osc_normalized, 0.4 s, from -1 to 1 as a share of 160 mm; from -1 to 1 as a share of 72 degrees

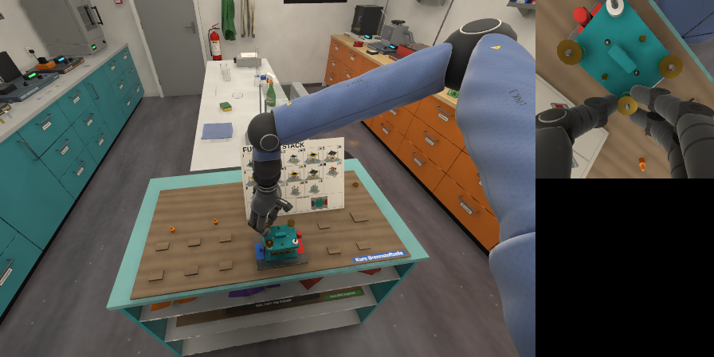R 602 -35 131, 1 0 -100, -73 68 -1, 12, tips 0 -18 176, 15 16 177, -15 16 178. Base. Head -4 42. Camera 141 -10 760, 74 -5 -67, -6 -100 0

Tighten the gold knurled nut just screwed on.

[-0.012, -0.002, -0.001, 0.003, 0.003, -0.569, 1.00, 0.000, 0.000, 0.000, 0.000, 0.000, 0.000, 0.000, 0.000, 0.000, 0.000, 0.000, 0.000, 0.000, 0.000]
